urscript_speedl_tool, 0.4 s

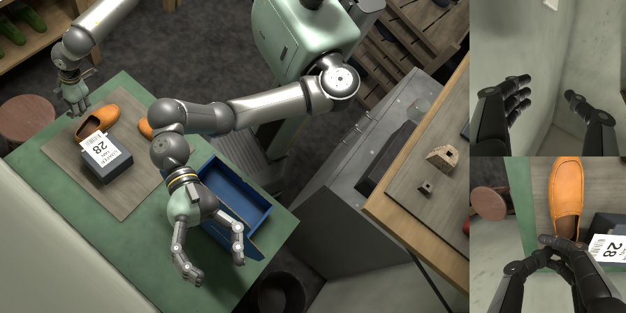R -339 1077 605, -11 98 -15, 82 0 -57, 0, tips 0 0 141, 23 -5 141, 0 11 147, -23 -1 141. L 76 606 73, 39 -15 -91, 92 2 39, 55, tips 0 37 145, 23 -36 147, 0 -36 147, -23 -36 147. Base. Camera 1197, 16 90 40, 99 -17 0

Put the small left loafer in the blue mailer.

speedl(in_tool([-0.004, 0.006, 0.007, -0.01, 0.00, -0.04]), a=5) # right
rq_move(189) # right
set_thumb([0.000, -0.110, 0.032]) # right
set_index([0.000, 0.068, 0.015]) # right
set_middle([0.000, 0.091, 0.018]) # right
set_ring([0.000, 0.056, 0.014]) # right
speedl(in_tool([0.001, 0.000, 0.000, 0.00, 0.00, 0.00]), a=5) # left
rq_move(143) # left
set_thumb([0.000, 0.000, 0.000]) # left
set_index([0.000, 0.000, 0.000]) # left
set_middle([0.000, 0.000, 0.000]) # left
set_ring([0.000, 0.000, 0.000]) # left
set_base([0.000, 0.000, 0.000])
